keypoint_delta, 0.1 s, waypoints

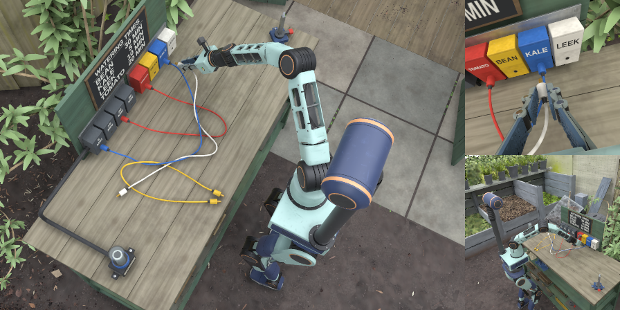R -102 1656 1182, -65 69 32, 44 0 90, 18. Base. Camera 1777, 5 90 42, 100 -6 0

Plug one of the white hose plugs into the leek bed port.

R514513549508500513492500481 B500500500
